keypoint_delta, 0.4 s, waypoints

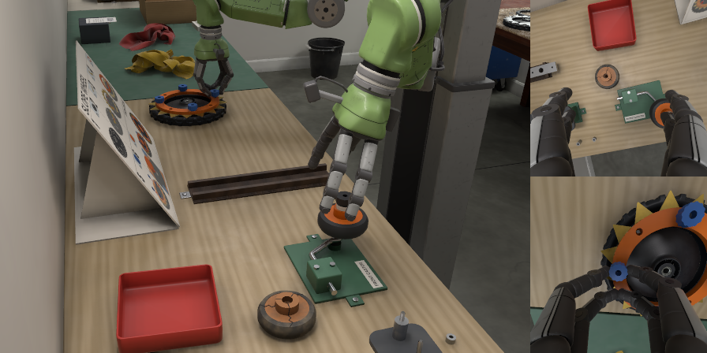R -141 562 1546, 0 100 0, -92 0 -40, 19, tips 18 -18 146, 18 18 146, -18 5 143, -18 -7 143. L 103 407 725, -31 95 -9, -3 8 100, 126, tips 18 74 147, 18 -74 147, -18 -74 147, -18 74 147. Base. Camera 1438, 1 48 88, 100 -1 0

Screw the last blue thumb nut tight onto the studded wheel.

R512501501489500475515501525t500507498i500490496m500496498r500504498 L500500500 B500500500
